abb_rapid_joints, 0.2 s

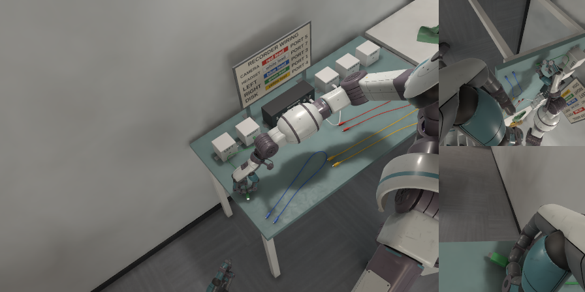R joints 54 30 -71 85 52 -37 25, 668 47 10, -12 28 -95, 84 53 5, 0, tips 25 45 133, 28 64 136, 9 56 79. L joints 34 66 -46 71 152 -86 63, 539 433 216, -4 -91 41, -3 41 91, 11, tips 21 -36 153, 23 -80 155, 9 -54 93. Torso joints 553. Base. Camera 108 777 1560, 40 -47 -79, -88 -44 -19
T_ROB_R: MoveAbsJ [53.8,29.5,-71.4,85.0,52.1,-36.9,24.9], vmax, fine, tool0;
T_ROB_R: g_MoveTo 0.0;
T_ROB_R: Set_thumb [24.8,45.4,133.1];
T_ROB_R: Set_index [27.8,64.3,135.6];
T_ROB_R: Set_middle [8.5,55.5,78.8];
T_ROB_L: MoveAbsJ [34.3,66.2,-46.3,71.0,152.0,-86.5,62.6], vmax, fine, tool0;
T_ROB_L: g_MoveTo 11.1;
T_ROB_L: Set_thumb [21.0,-35.6,153.5];
T_ROB_L: Set_index [23.3,-80.0,155.1];
T_ROB_L: Set_middle [8.8,-54.1,92.7];
Set_torso [553.3];
Set_base [0.0,0.0,0.0];

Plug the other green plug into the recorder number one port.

T_ROB_R: MoveAbsJ [57.0,31.4,-74.5,85.9,61.3,-35.9,15.9], vmax, fine, tool0;
T_ROB_R: g_MoveTo 0.1;
T_ROB_R: Set_thumb [24.9,50.1,130.8];
T_ROB_R: Set_index [28.9,59.2,132.4];
T_ROB_R: Set_middle [8.5,55.7,78.5];
T_ROB_L: MoveAbsJ [34.3,66.1,-46.3,70.9,151.9,-86.5,62.6], vmax, fine, tool0;
T_ROB_L: g_MoveTo 10.8;
T_ROB_L: Set_thumb [21.3,-36.1,153.4];
T_ROB_L: Set_middle [8.8,-54.0,92.4];
